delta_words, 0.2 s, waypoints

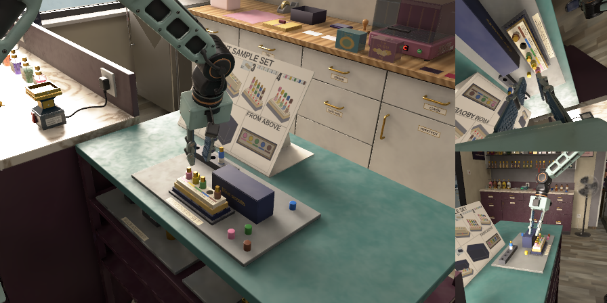R -64 518 885, -13 94 32, -90 2 -44, 28. Camera 645, 0 50 87, 100 -1 0

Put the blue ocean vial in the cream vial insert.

R right 19 up 10 away 41 tipleft 1
